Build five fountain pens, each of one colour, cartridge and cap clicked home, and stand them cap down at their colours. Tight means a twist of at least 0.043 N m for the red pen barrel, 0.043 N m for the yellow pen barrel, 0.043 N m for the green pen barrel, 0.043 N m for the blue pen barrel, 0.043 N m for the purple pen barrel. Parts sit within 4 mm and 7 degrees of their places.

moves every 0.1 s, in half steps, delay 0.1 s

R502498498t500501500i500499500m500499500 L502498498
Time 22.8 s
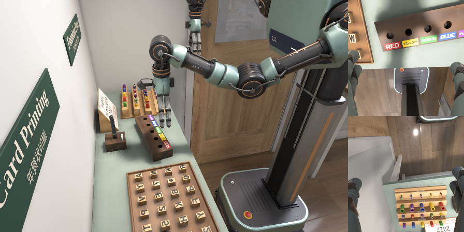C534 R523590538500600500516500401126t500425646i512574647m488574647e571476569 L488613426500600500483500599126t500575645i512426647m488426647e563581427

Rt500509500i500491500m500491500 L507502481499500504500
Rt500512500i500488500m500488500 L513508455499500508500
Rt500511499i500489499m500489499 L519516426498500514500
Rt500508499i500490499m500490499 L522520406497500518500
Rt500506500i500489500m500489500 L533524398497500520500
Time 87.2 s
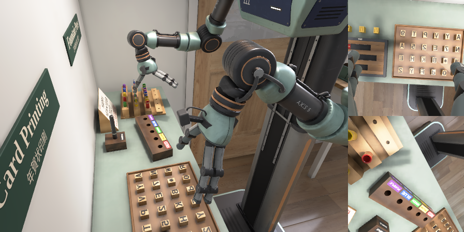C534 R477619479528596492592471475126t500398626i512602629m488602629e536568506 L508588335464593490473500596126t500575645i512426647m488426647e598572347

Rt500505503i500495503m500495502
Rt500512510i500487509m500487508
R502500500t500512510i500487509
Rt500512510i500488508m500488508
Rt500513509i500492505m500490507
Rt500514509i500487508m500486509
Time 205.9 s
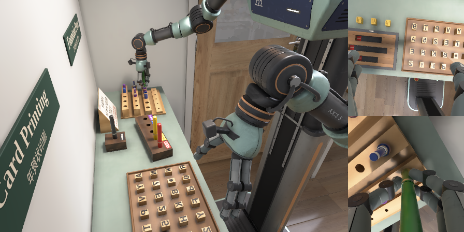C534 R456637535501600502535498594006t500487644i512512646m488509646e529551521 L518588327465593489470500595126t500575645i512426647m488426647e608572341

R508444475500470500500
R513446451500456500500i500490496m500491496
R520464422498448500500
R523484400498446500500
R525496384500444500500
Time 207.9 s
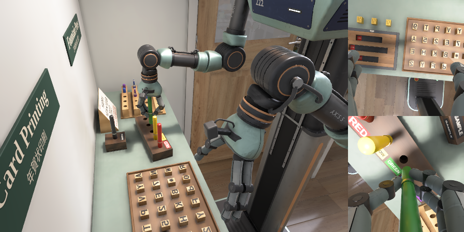C534 R475626440499600500402499518006t500487644i512512646m488509646e552574463 L518588326465593489470500595126t500575645i512426647m488426647e608572341

R502530500498498500500
hold
hold
R502498500
hold
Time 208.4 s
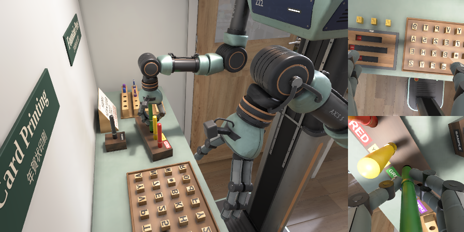C534 R476631438499600500401499514006t500487644i512512646m488509646e552574462 L518588327465593489470500595126t500575645i512426647m488426647e608572341

hold
R500500502
hold
hold
hold
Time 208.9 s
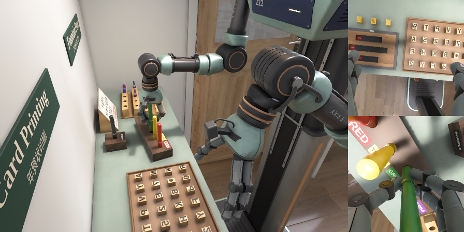C534 R476631438499600500401499515006t500487644i512512646m488509646e552574462 L518588327465593489470500595126t500575645i512426647m488426647e608572341

R501508504502498502500
R503518507
R505524505
R502526502
R502530502
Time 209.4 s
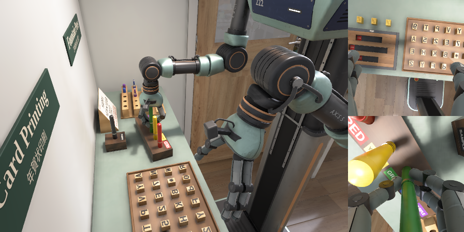C534 R476635438498600501401498514006t500487644i512512646m488509646e553574462 L518588327465593489470500595126t500575645i512426647m488426647e608572341

R500528502
R502518500
hold
hold
hold
Rt500506498i500494498m500496498
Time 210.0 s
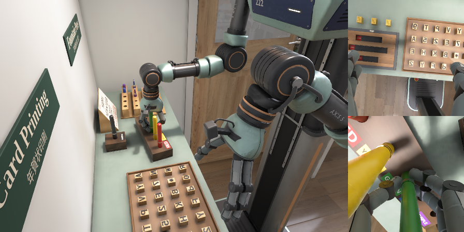C534 R476640438498600501401498514006t500487645i512512646m488509646e552574463 L518588327465593489470500595126t500575645i512426647m488426647e608572341

Rt500501500i500499500m500499500
Rt500499500i500502500m500501500
R502494502t500498500i500503500m500503500
R502472502t500497500i500504500m500504500
R502444502t500495500i500505500m500508500
R500414500t500495500m500507500
R502398500t500497500
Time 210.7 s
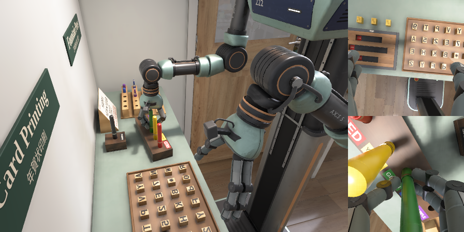C534 R476635438498600500401498514016t500483645i512517646m488514646e553574462 L518588327465593489470500595126t500575645i512426647m488426647e608572341

R502398500
R499408504
R493434519500492500500
R486464538500482500500t500499500
R476484567500468500500
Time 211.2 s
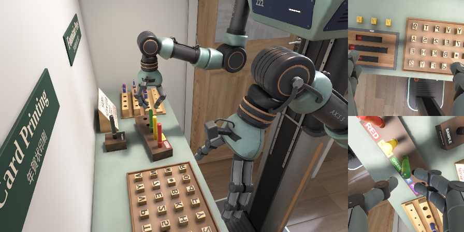C534 R475612439498600500401497512022t500480645i512519646m488519646e550574461 L518588326465593489470500595126t500575645i512426647m488426647e608572341

R466496590500458502500
R460502603500452502500
R460504605500452502500
R460502603499452504500
R460502603499450504500
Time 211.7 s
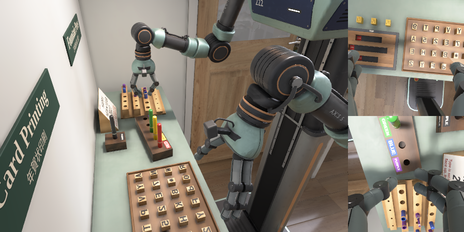C534 R466611461496600499403496476023t500479645i512519646m488519646e541571488 L518588327465593489470500595126t500575645i512426647m488426647e608572341

R460502603500450502500
R460502603498450502500
R460502603497450504500
R458502603497450504500
R458502603498450502500
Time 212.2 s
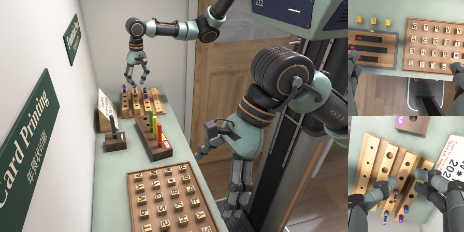C534 R455612488495600496423494436023t500479645i512519646m488519646e534558514 L518588327465593489470500595126t500575645i512426647m488426647e608572341

R461500597498452502500
R468500582500458502500
R477500561500468502500
R489498533500482502500
R498498512
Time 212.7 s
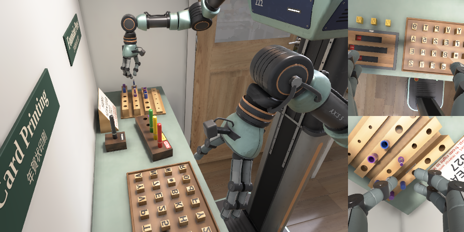C534 R446613511497600492453491412023t500479645i512519646m488519646e527548522 L518588327465593489470500595126t500575645i512426647m488426647e608572341

hold
hold
hold
hold
R503496496
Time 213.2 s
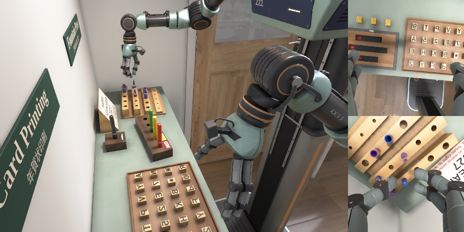C534 R445613512496600492455491411023t500479645i512519646m488519646e527548522 L518588327465593489470500595126t500575645i512426647m488426647e608572341

hold
hold
R504498499
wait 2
B500496503
B499483510
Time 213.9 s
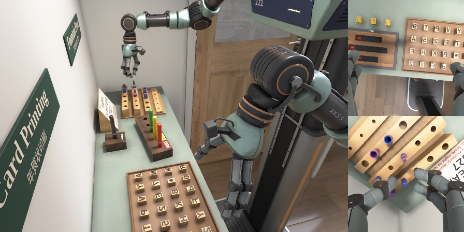C534 R445613512496600492455491411023t500479645i512519646m488519646e527548522 L518588327465593489470500595126t500575645i512426647m488426647e608572341

B498467519
B498457525
B498457525
B498466519
B499483509
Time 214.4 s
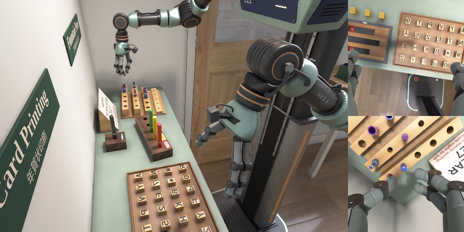C534 R434613519497600492462491408023t500479645i512519646m488519646e516548533 L520588340466593486463500593126t500575645i512426647m488426647e609572358

hold
hold
hold
hold
hold
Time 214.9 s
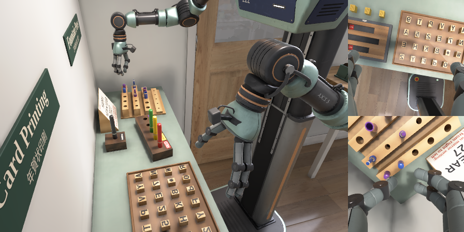C534 R434611516497600493463492408023t500479645i512519646m488519646e513548536 L521589338466593487462499593126t500575645i512426647m488426647e610571360

hold
hold
hold
hold
hold
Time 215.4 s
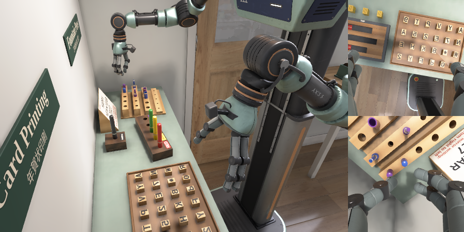C534 R433613519497600492462491408023t500479645i512519646m488519646e513548536 L520588341466593486462500593126t500575645i512426647m488426647e609572362

R502518500
R500542502502500500500
R500558500
R500556498
R503558496
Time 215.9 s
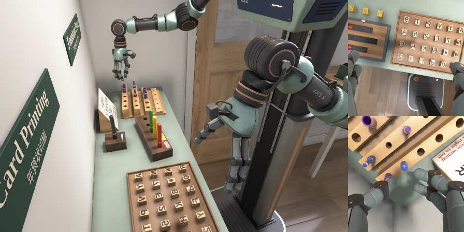C534 R433621519497600493463492408023t500479645i512519646m488519646e513551532 L520588341466593486462500593126t500575645i512426647m488426647e609572362

R503550496
R504532499
hold
hold
hold
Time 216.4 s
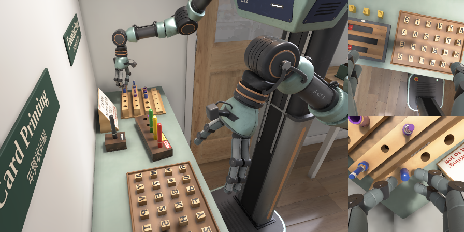C534 R433630518497600493463492408023t500479645i512519646m488519646e512554527 L521588340466593486462500593126t500575645i512426647m488426647e609572362

hold
hold
R502496500
R502496502
L502498500
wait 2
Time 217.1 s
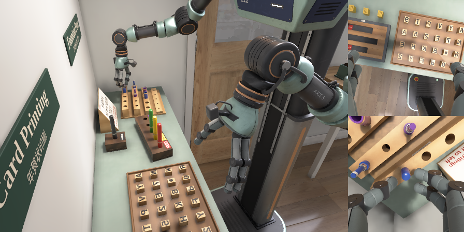C534 R433630519497600493463492408023t500479645i512519646m488519646e512554527 L520588340466593486462500593126t500575645i512426647m488426647e609572362

hold
R500514502
R500532502
R502538500
R502530500
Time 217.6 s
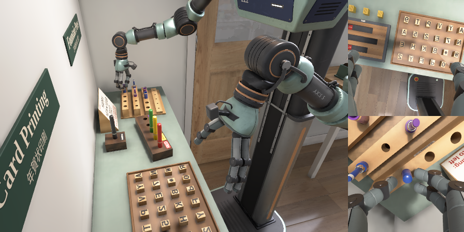C534 R432635519497600493462492408023t500479645i512519646m488519646e511555525 L520588340466593486462500593126t500575645i512426647m488426647e609572362

R502516500500500500500
hold
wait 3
Rt500500501m500501501
Rt500504500i500496500m500496500
R502500500500498500500m500496500
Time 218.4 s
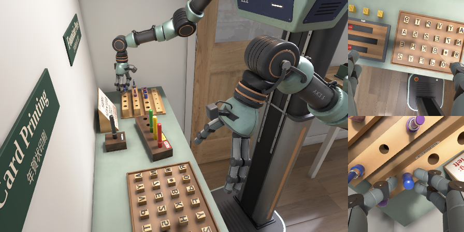C534 R432638519497600493463492408023t500479645i512519646m488519646e510555522 L520588340466593486462500593126t500575645i512426647m488426647e609572362

Rt500505500i500496500m500495500
Rt500504500i500495500m500496500
Rt500504500m500496500
Rt500504500i500495500m500496500
R502498498t500504500i500495500m500496500
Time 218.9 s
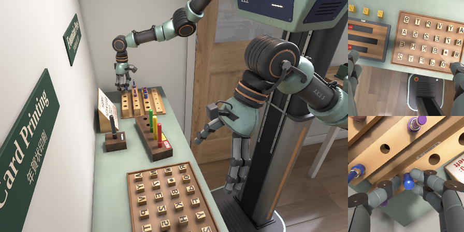C534 R432638520497600493463493407011t500485645i512513647m488513646e510555522 L521588340466593486462500593126t500575645i512426647m488426647e609572362

Rt500504500i500501500m500495500
R502486498t500503499i500497499m500497499
R502460498t500511495i500491496m500492496
R502442500t500516492i500485494m500488494
R504438503t500513494i500489496m500491496
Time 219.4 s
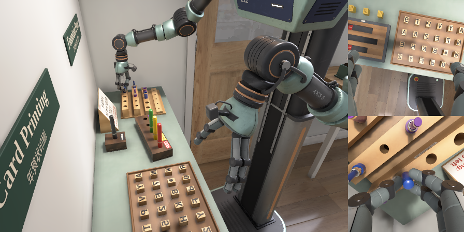C534 R432635519497600493463492407006t500488645i512511647m488510646e511555524 L520588340466593486462500593126t500575645i512426647m488426647e609572362

R504440501500490500500t500513494i500489496m500491496
R500440500500470500500m500490496
R501442504500444500500
R505442509498422500500t500514494i500489495
R511452518500408500500t500514493
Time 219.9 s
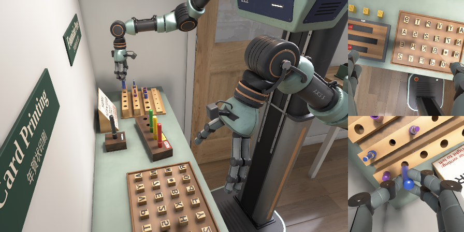C534 R432620520498600493483492402004t500489645i512510646m488509646e512551531 L521588340466593486462500593126t500575645i512426647m488426647e609572362

R519472525500404500500t500515492i500487494m500489495
R524488530500400500500t500516492m500488495
R526496532500396500500t500518491i500485493m500486494
R526500532500396500500
R526500532500396500500
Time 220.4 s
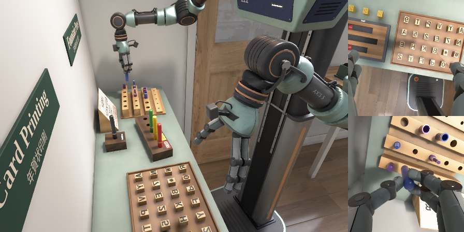C534 R437613526505600494564492424003t500489644i512510646m488509646e513546537 L520588340466593486462500593126t500575645i512426647m488426647e609572362

R524498528500406500500
R521498521500424500500
R514498514500450500500
R509498507502476500500
hold
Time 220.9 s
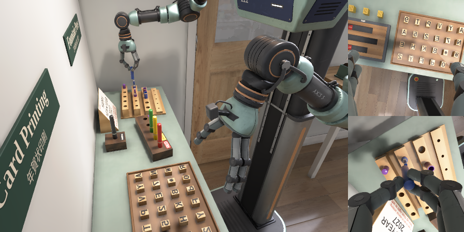C534 R442614533508600498599492486003t500489644i512510646m488509646e515543542 L520588340466593486462500593126t500575645i512426647m488426647e609572362

R502498498500500500500
hold
hold
hold
R502504498502500498500
R504512499505500497500
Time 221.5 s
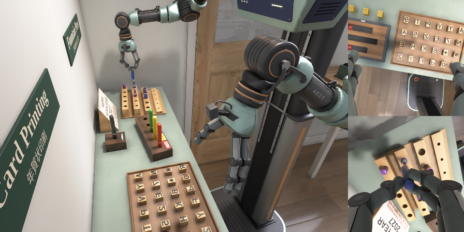C534 R442614533508600499599492489003t500489644i512510646m488509646e515543542 L520588340466593486462500593126t500575645i512426647m488426647e609572362

R503522496505500497500
R502528498
R502532498
R504534501
R504530501
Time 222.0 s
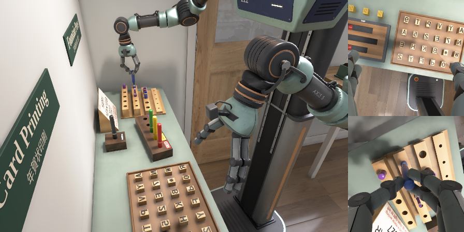C534 R442620533510599501599490489003t500489644i512510646m488509646e514548537 L520588340466593486462500593126t500575645i512426647m488426647e609572362

R502522500500510500500
R502510502500550500500
R504506503500596500500
R505506505500618500500
R507506505500622500500
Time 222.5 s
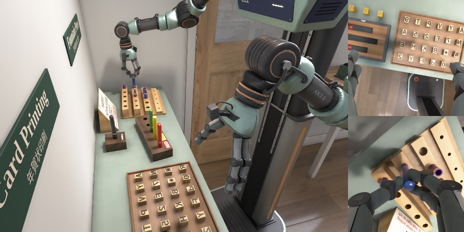C534 R442624533510599498590490457002t500490644i512509646m488509646e513549535 L521588340466593486462500593126t500575645i512426647m488426647e609572362

R507506505500620500500
R508506503500618500500
R510506501500616500500
R510504499500612500500
R508506499500610498500
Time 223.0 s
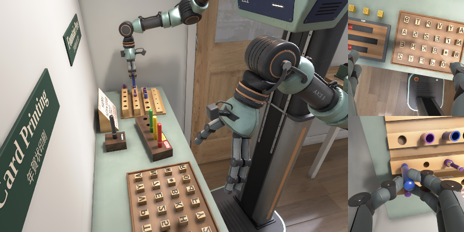C534 R443625534503600491508491401002t500490644i512509646m488509646e517546541 L521588340466593486462500593126t500575645i512426647m488426647e609572362

R508506499498610500500
R508506499498612500500
R509506497500608500500
R507506495500610498500
R507506497500608500500
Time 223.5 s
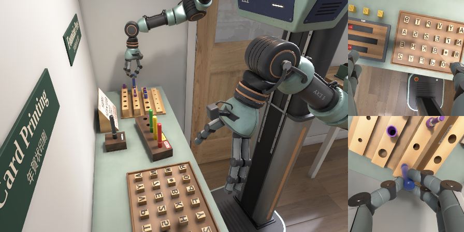C534 R444625534494600492423491437002t500490644i512509646m488509646e522543546 L521588340466593486462500593126t500575645i512426647m488426647e609572362

R507506497500608500500
R505506497500610500500
R503506494500610500500
R503506494500610500500
R503506496500612500500
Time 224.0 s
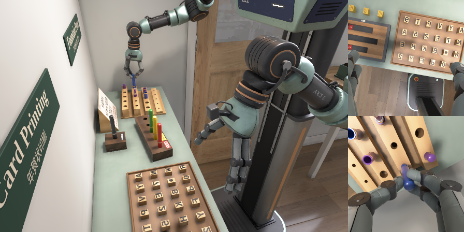C534 R444625533490599501404490527002t500490644i512509646m488509646e525544546 L521588340466593486462500593126t500575645i512426647m488426647e609572362

R501506496500616500500
R499506496498622500500
R498506498500624500500t500516492
R498506500500628500500
R498506500500626500500
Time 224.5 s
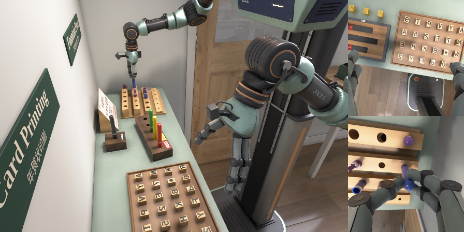C534 R443625532495599509475490596002t500490644i512509646m488509646e522549541 L521588340466593486462500593126t500575645i512426647m488426647e609572362

R498506500500628500500
R500506502500630500500
R499506504500630500500
R499506504498622500500
R502498502500582500500
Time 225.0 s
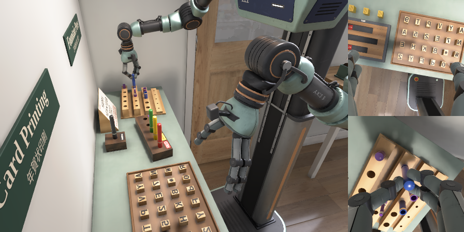C534 R442625532505599509576490564002t500490644i512509646m488509646e516551535 L521588340466593486462500593126t500575645i512426647m488426647e609572362

R504488501500530500500
R505488497500462500500
R505490497500410500500
R507494495500382500500
R509496495500374500500
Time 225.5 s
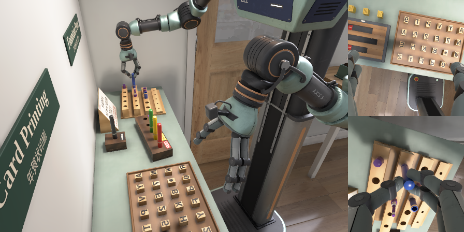C534 R442624532506599508579490561002t500490644i512509646m488509646e516550536 L520588341466593486462500593126t500575645i512426647m488426647e609572362

R509498497500376500500
R506498499500376500500
R506498501500374500500
R508498501500374500500
R508496503500378500500
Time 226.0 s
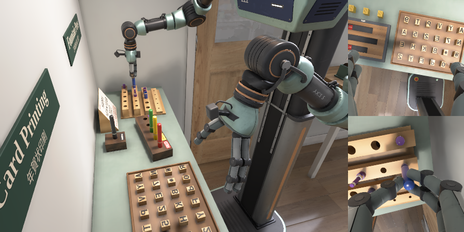C534 R443624532495599509481490598002t500490644i512509646m488509646e522548541 L520588340466593486462500593126t500575645i512426647m488426647e609572362

R506496503498384500500
R506498503498388500500
R503498505500390500500
R503498505500390500500
R501498504500392500500
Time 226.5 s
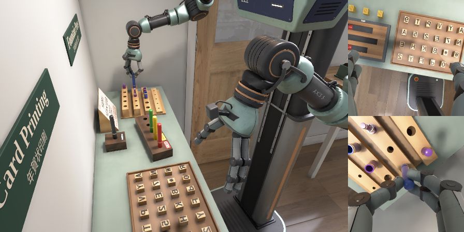C534 R444624533490600500406491532002t500490644i512509646m488509646e525543547 L520588340466593486462500593126t500575645i512426647m488426647e609572362

R502498502500390500500
R502496502500392502500
R500496502500392502500
R499498504500394500500
R500498502500394500500
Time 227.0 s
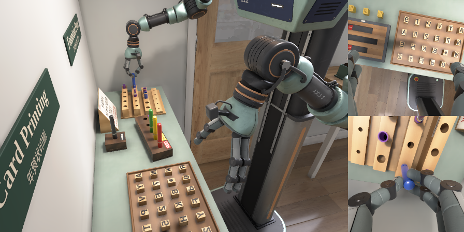C534 R444623534494599492420490441002t500490644i512509646m488509646e523542547 L520588340466593486462500593126t500575645i512426647m488426647e609572362

R498498500500392500500
R498496500502388500500
R498496500502390500500
R498498498500388500500
R498498498500386500500
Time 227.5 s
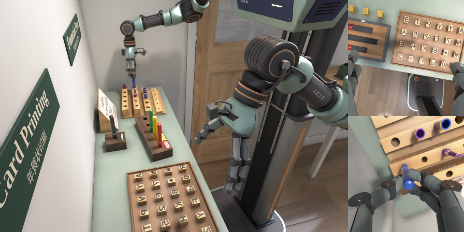C534 R443623534503599490502490400002t500490644i512509646m488509646e518545542 L520588340466593486462500593126t500575645i512426647m488426647e609572362

R499498496500382500500
R499496496500380502500
R499498494500378502500
R501500494502378500500
R503508496502416500500
